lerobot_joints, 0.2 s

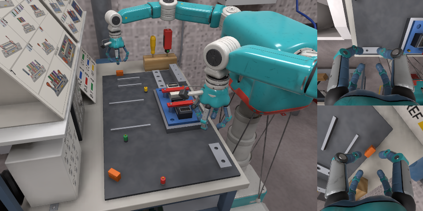R joints 86 51 -82 52 -80 86 -67, 602 -367 104, -1 0 -100, -11 -99 0, 54, tips 0 -34 124, 34 0 123, 0 34 123, -33 0 123. L joints 98 85 -82 122 -70 87 11, 370 309 200, 0 0 -100, 71 -71 0, 45, tips 0 29 123, 29 0 123, 0 -29 123, -29 0 123. Torso joints 458. Base. Camera 625 780 636, -17 -79 -60, -98 21 1
{"right_j1.pos": 85.7, "right_j2.pos": 51.1, "right_j3.pos": -82.4, "right_j4.pos": 51.7, "right_j5.pos": -79.7, "right_j6.pos": 86.0, "right_j7.pos": -66.6, "right_grip.pos": 43, "right_thumb_x.pos": 0.0, "right_thumb_y.pos": -33.8, "right_thumb_z.pos": 123.6, "right_index_x.pos": 34.1, "right_index_y.pos": 0.0, "right_index_z.pos": 123.4, "right_middle_x.pos": 0.0, "right_middle_y.pos": 33.7, "right_middle_z.pos": 123.4, "right_ring_x.pos": -33.4, "right_ring_y.pos": 0.0, "right_ring_z.pos": 122.7, "left_j1.pos": 98.1, "left_j2.pos": 85.5, "left_j3.pos": -81.6, "left_j4.pos": 122.5, "left_j5.pos": -69.9, "left_j6.pos": 86.6, "left_j7.pos": 11.3, "left_grip.pos": 35, "left_thumb_x.pos": 0.0, "left_thumb_y.pos": 28.9, "left_thumb_z.pos": 123.4, "left_index_x.pos": 29.0, "left_index_y.pos": 0.0, "left_index_z.pos": 123.1, "left_middle_x.pos": 0.0, "left_middle_y.pos": -29.0, "left_middle_z.pos": 123.1, "left_ring_x.pos": -28.8, "left_ring_y.pos": 0.0, "left_ring_z.pos": 123.2, "t1.pos": 457.7, "forward.pos": 0.0, "left.pos": 0.0, "turn_left.pos": 0.0}

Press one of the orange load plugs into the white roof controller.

{"right_j1.pos": 84.0, "right_j2.pos": 51.0, "right_j3.pos": -82.5, "right_j4.pos": 52.5, "right_j5.pos": -80.3, "right_j6.pos": 83.8, "right_j7.pos": -66.2, "right_grip.pos": 43, "right_thumb_x.pos": 0.0, "right_thumb_y.pos": -33.8, "right_thumb_z.pos": 123.6, "right_index_x.pos": 34.0, "right_index_y.pos": 0.0, "right_index_z.pos": 123.4, "right_middle_x.pos": 0.0, "right_middle_y.pos": 33.6, "right_middle_z.pos": 123.5, "right_ring_x.pos": -32.7, "right_ring_y.pos": 0.0, "right_ring_z.pos": 122.6, "left_j1.pos": 98.1, "left_j2.pos": 85.5, "left_j3.pos": -81.6, "left_j4.pos": 122.5, "left_j5.pos": -69.9, "left_j6.pos": 86.6, "left_j7.pos": 11.3, "left_grip.pos": 35, "left_thumb_x.pos": 0.0, "left_thumb_y.pos": 29.7, "left_thumb_z.pos": 123.0, "left_index_x.pos": 29.1, "left_index_y.pos": 0.0, "left_index_z.pos": 122.9, "left_middle_x.pos": 0.0, "left_middle_y.pos": -29.0, "left_middle_z.pos": 123.9, "left_ring_x.pos": -29.1, "left_ring_y.pos": 0.0, "left_ring_z.pos": 123.0, "t1.pos": 457.7, "forward.pos": 0.1, "left.pos": 0.0, "turn_left.pos": 0.0}
